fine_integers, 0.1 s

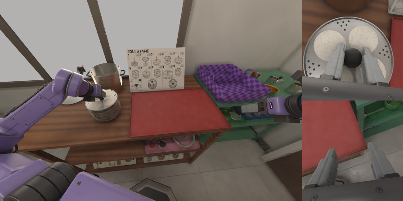R 490 -288 979, 57 12 -82, 20 -98 0, 54. L 429 397 930, 58 21 -79, 34 -94 0, 30. Base. Head 17 45. Camera 128 24 1285, 68 21 -71, 29 -96 0
48955,-28794,97945,-29209,-3005,-9285,5353,42948,39663,93035,-28286,-4945,-9787,2996,0,0,0,2964,7852

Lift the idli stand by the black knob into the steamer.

48962,-28804,97937,-29207,-3005,-9283,5353,43104,39704,94722,-28224,-4891,-9746,1996,0,0,-3,2960,7850
